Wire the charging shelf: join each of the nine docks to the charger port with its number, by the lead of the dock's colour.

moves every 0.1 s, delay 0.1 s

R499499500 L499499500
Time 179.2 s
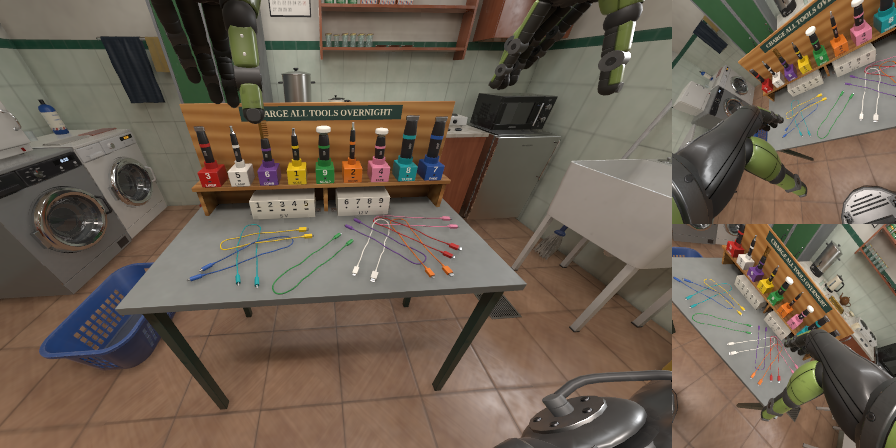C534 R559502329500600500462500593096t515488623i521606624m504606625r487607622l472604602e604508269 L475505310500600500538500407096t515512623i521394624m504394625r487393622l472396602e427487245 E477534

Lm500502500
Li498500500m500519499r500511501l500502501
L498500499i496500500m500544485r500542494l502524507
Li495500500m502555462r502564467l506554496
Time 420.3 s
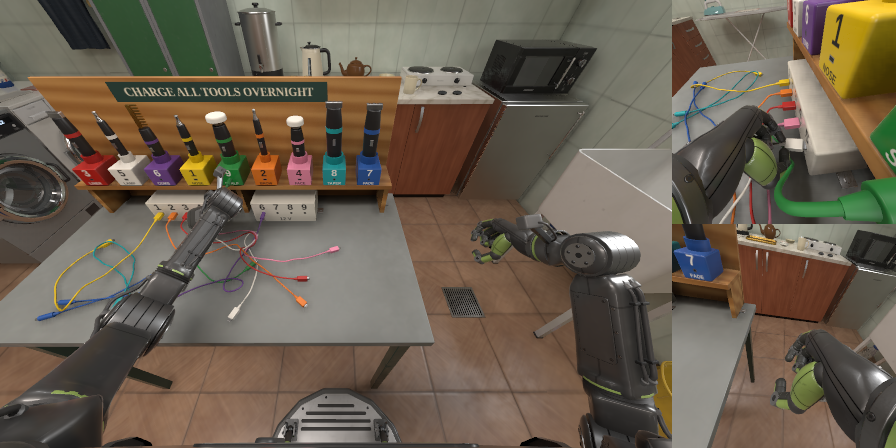C546 R582611336458589516528496596017t517525607i517569607m506544574r490540566l479539560e600615244 L394630380487585550598503520002t516465606i518440609m507455563r490457557l478458551e408603288 E500546

L507497508501499500500
L507498509
L506498509501500499500
Lm500500499l500500499
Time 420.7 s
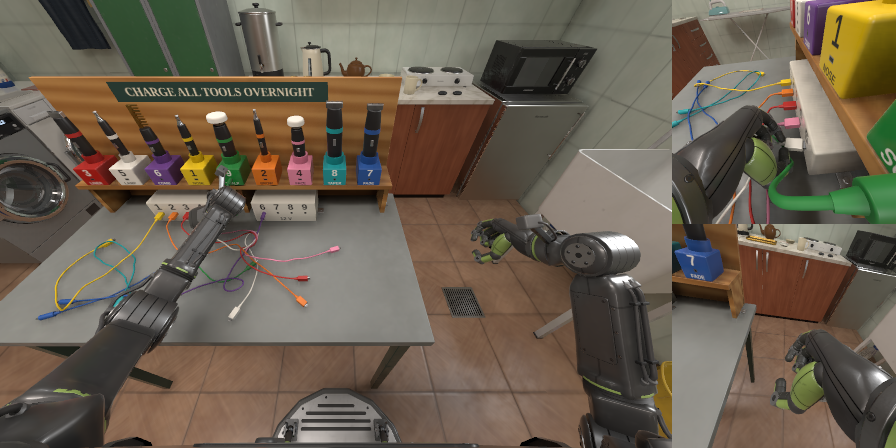C546 R582611336458589516528496596017t517525607i517569607m506544574r490540566l479539560e600615244 L395630381486585550597503523002t516464605i518439610m506455563r490457557l478458551e410602289 E500546

L505498509t502493497
Li503514493
hold
hold
hold
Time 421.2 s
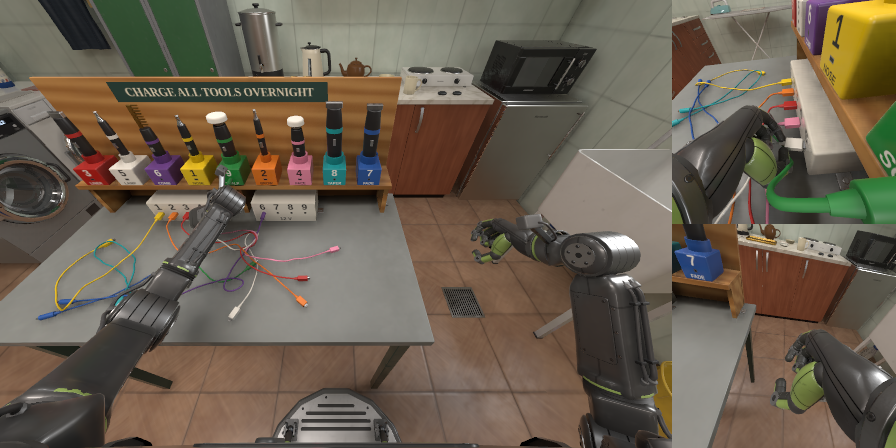C546 R582611336458589517528496596017t517525607i517569607m506544574r490540566l479539560e600615245 L395630381486586550597503524002t516464605i518439610m507455562r490457556l478458551e410602290 E500546

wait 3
L507498510
L509498511501501500500
L509498512
L508498513501501500500
L508498514501501500500t502493496i502516492
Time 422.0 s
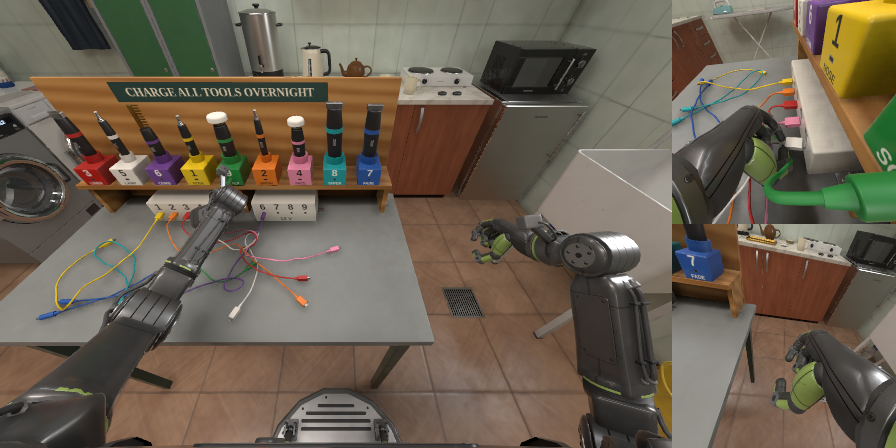C546 R582611336458589517528496596017t517525607i517569607m506544574r490540566l479539560e600615245 L396630381484586549597503525001t516462605i518438610m507455562r490457556l478458551e412602291 E500546

L508498514501501499500i503517492
Lt503492496i504518491
Lt503492496
hold
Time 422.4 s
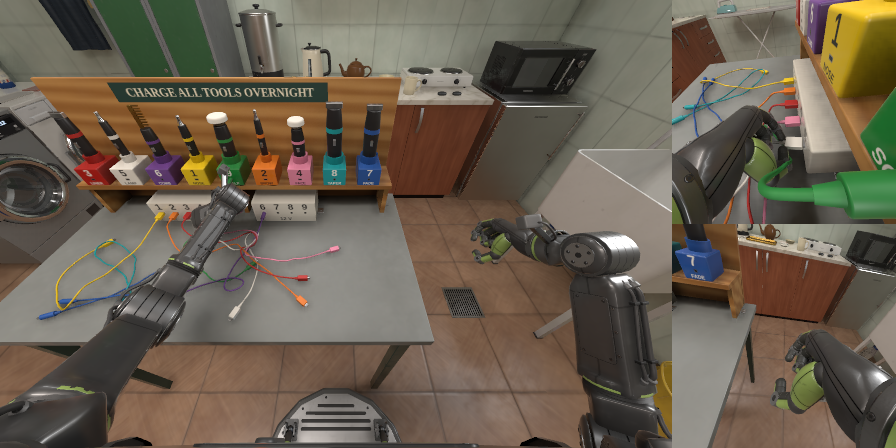C546 R582611336458589517528496596017t517525607i517569607m506544574r490540566l479539560e600616245 L396630382484586549596503527000t516462604i517438610m507455562r490457556l478458551e413602292 E500546

hold
hold
L505498514501502500500t502491496
L505497515
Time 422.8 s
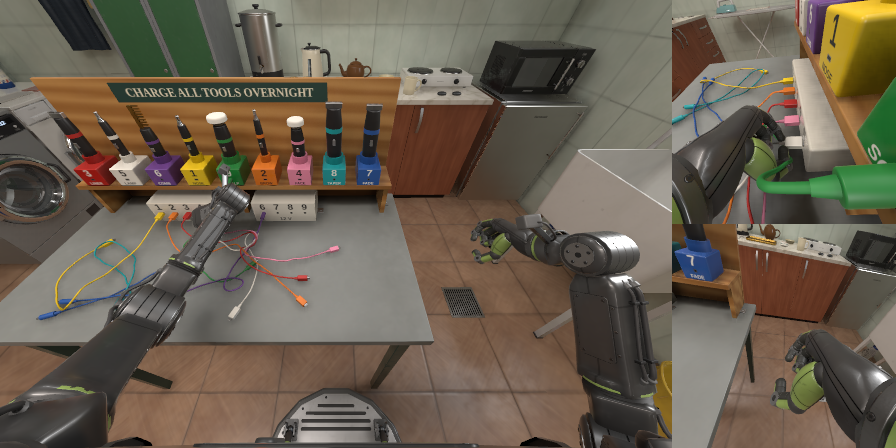C546 R581611336458589517528496596017t517525607i517569607m506544574r490540566l479539560e599615245 L396630382484586549596503527000t517462605i517438610m507455562r490457556l478458551e413601292 E500546

L506497516502502500500
L506497517502501500500t502492496
L506497517
L505497517
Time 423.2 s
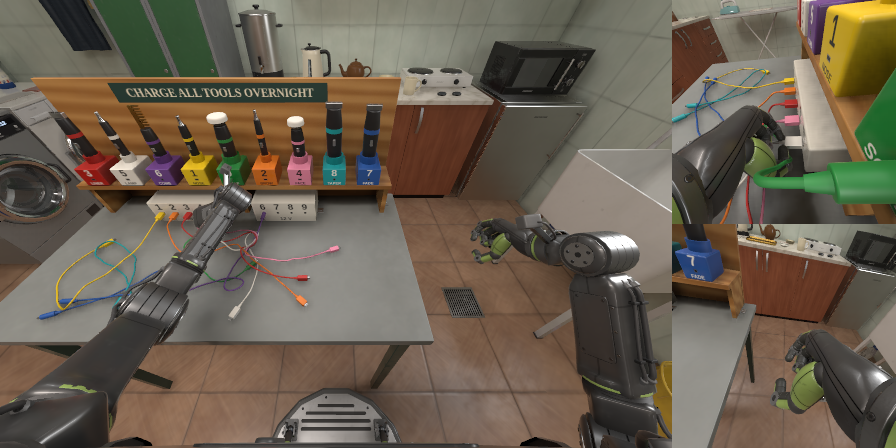C545 R581611336458589517528496596017t517525607i517569607m506544574r490540566l479539560e599616246 L397630382482586548595503530000t517461605i517437610m507455562r490457556l478458551e414601294 E500546

L505498517502503499500
L504499517t502491495i504520490
hold
Lt502490494i504521490
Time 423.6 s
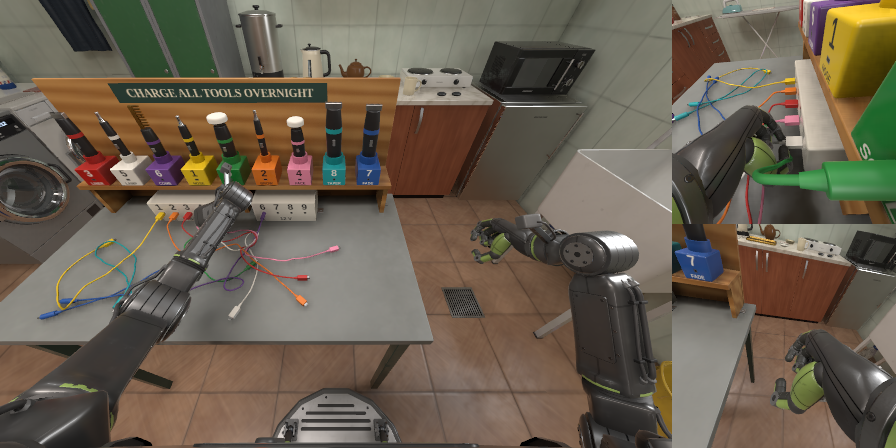C545 R581611337458589517528496596017t517525607i517569607m506544574r490540566l479539560e599616246 L397630383482586548595503530000t517461605i517438609m507455562r490457556l478458551e414601294 E500546

L503499516
L502499512t501490495i504520490
L501499508
L500499503
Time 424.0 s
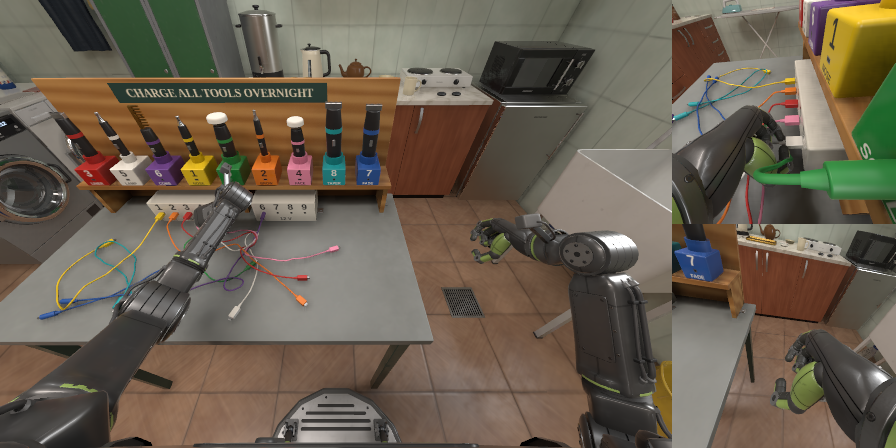C546 R581611337458589516528496596017t517525607i517569607m506544574r490540566l479539560e599615246 L397630382482585549595503530000t518462605i518438609m507455562r490457556l478458551e413602293 E500546

L500499499
L501499498t501491495i503518491
hold
L502499499
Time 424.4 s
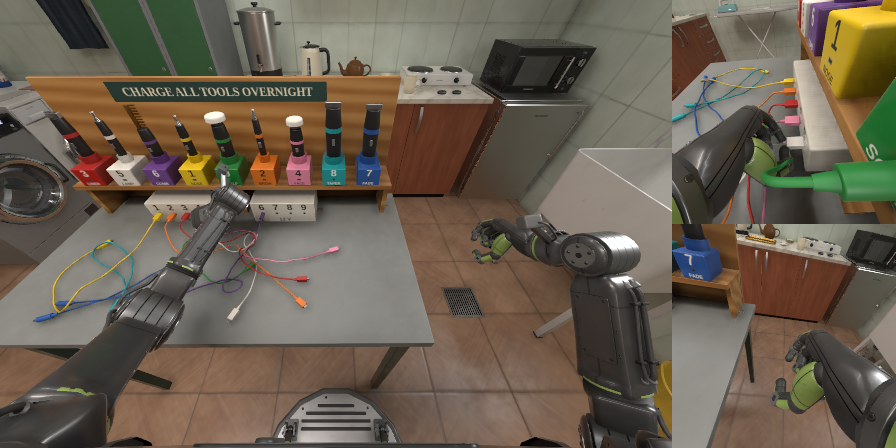C546 R581611335458589516528496596017t517525607i517569607m506544574r490540566l479539560e600615243 L397630379483585550596503528000t518463606i520440610m507455562r490457556l478458551e412603289 E500546

hold
hold
hold
L502498501t500494495i499511492m500500503r500501502l500501501
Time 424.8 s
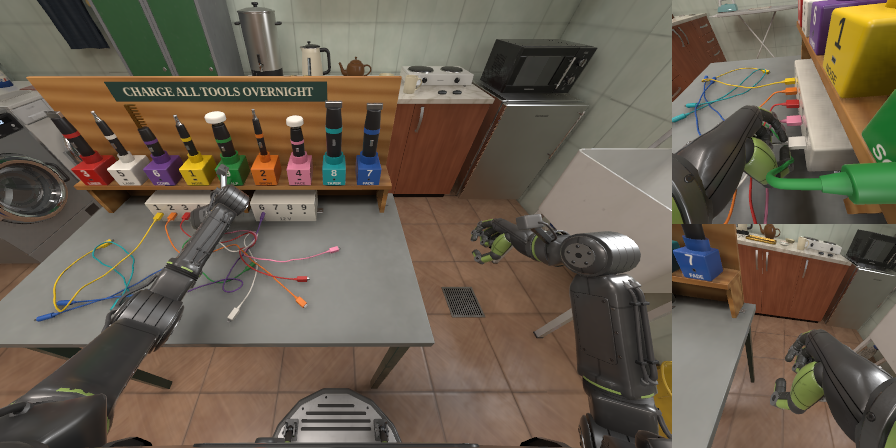C546 R581611336458589516528496596017t517525607i517569607m506544574r490540566l479539560e599615244 L397630379483585550596502528000t518463606i521441610m507455562r490457556l478458551e412603289 E500546

L503498501t500501500i498503496m500501506r500503504l501501503
Lt500506500i498495497m500501510r500502506l501502507
L504493497t501507501i499493498m500501509l501501505
L505488493r500500503
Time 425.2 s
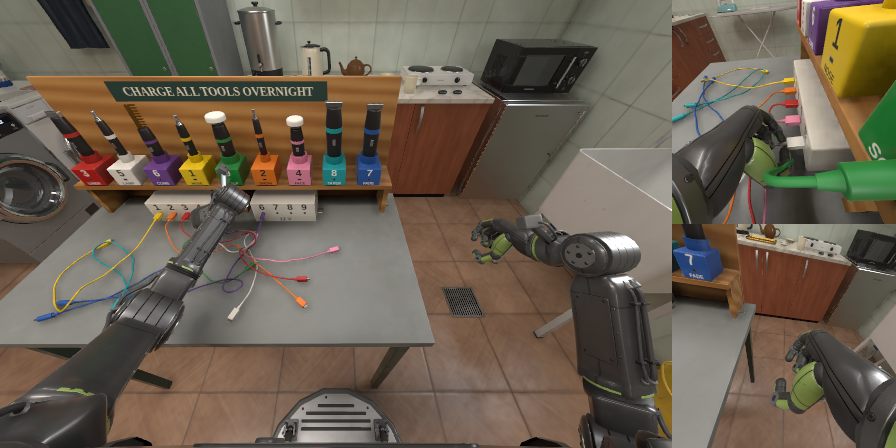C546 R581611335458589516528496596017t517525607i517569607m506544574r490540566l479539560e600615243 L398629379484585550596502527006t517468606i518437607m507457572r490460562l479461556e412603289 E500546

L502485488t500508501i498492500r500500502l500500502
L499485483i499495500r500500502e488500493
L497483475r500500502l500500502
L495481469499501500500r500500502
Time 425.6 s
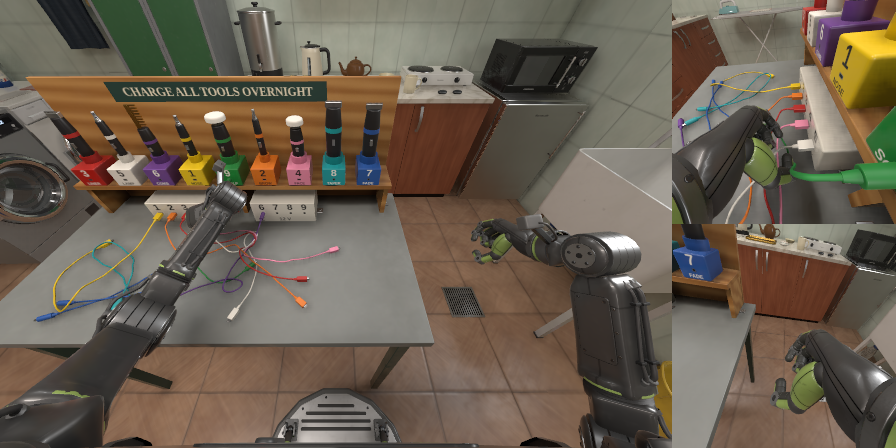C546 R581611335458589516528496596017t517525607i517569607m506544574r490540566l479539560e599615243 L398622372484585550596502527017t517475607i517431607m507457574r490460564l479461558e406604285 E500546

L489482467499505499500t500500499l500500501
L482485470498509499500
L475491476498513500500
L471497483498517500500e464491466
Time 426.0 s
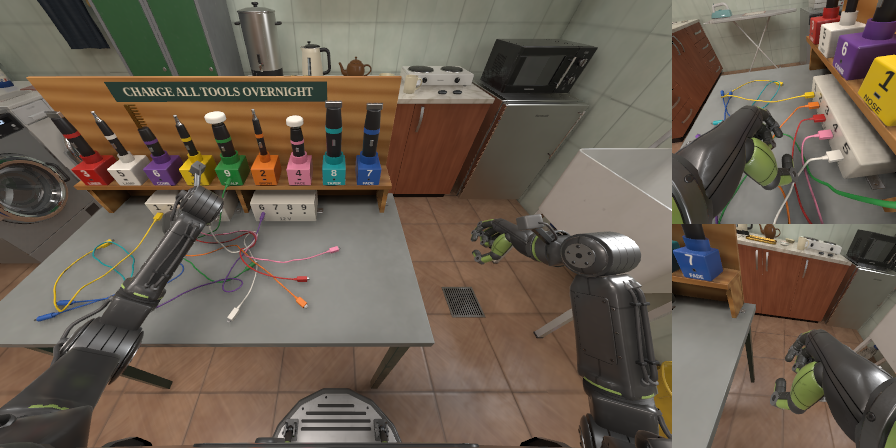C546 R581611335458589516528496596017t517525607i517569607m506544574r490540566l479539560e599615243 L391616359490586550599502515017t517475606i517431607m507457574r490460566l478461559e394604273 E500546

L469500487498518500500e464487465
L469499487498517500500
L471499487497517500500
L471499487498518500500
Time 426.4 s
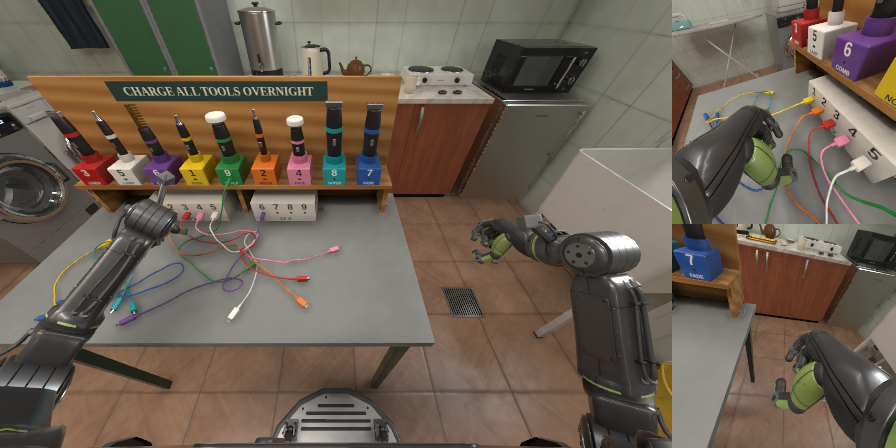C546 R582611336458589516528496596017t517525607i517569607m506544574r490540566l479539560e600615244 L378616354503588547599503488017t517475606i517431607m507457574r490460566l478461559e380598258 E500546

L470499487498518501500
L470498486498517501500
L470499487498517501500
L471499488498517501500
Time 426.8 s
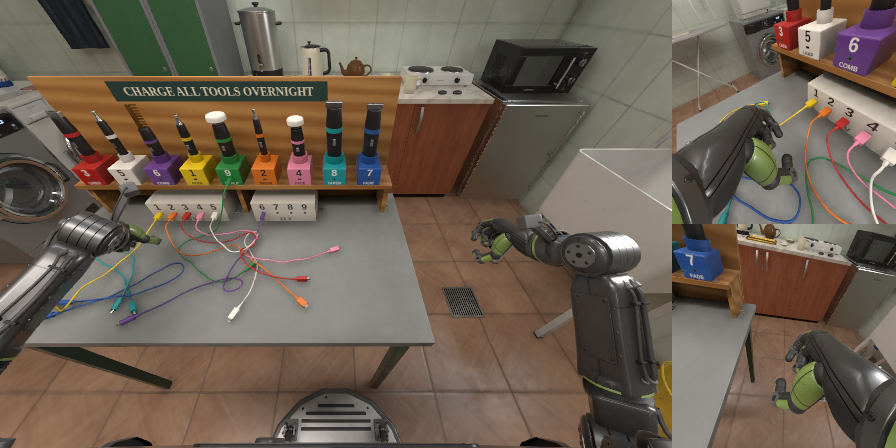C546 R582611336458589516528496596017t517525607i517569607m506544574r490540566l479539560e600615244 L366616349514590542592503461017t517475606i517431607m507457574r490460566l478461559e370586243 E500546

L473499489499516501500e487471477
L477498490499514501500
L482498492499511501500
L487499494499507501500
